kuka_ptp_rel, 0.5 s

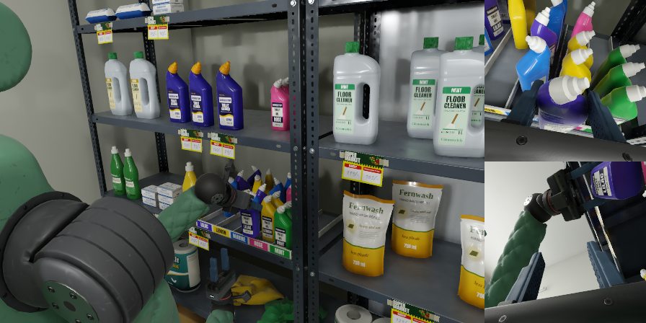R joints 16 -6 -17 68 -1 96 -111, 724 -27 -1, 1 0 100, 100 -5 -1, 55. L joints 36 6 -42 110 0 -83 33, 820 -102 145, 81 -20 -55, -24 -97 0, 55. Torso joints 694. Base. Camera -236 -583 642, 86 41 -29, 41 -91 -6

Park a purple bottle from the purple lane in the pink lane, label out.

R: PTP_REL {A1 -0.03, A2 0.01, A3 -0.01, A4 0.01, A5 -0.01, A6 0.05, A7 -0.01}
L: PTP_REL {A1 0.99, A2 -0.99, A3 -1.14, A4 -7.09, A5 3.11, A6 4.71, A7 -1.94}
L: GRIP(46.4)
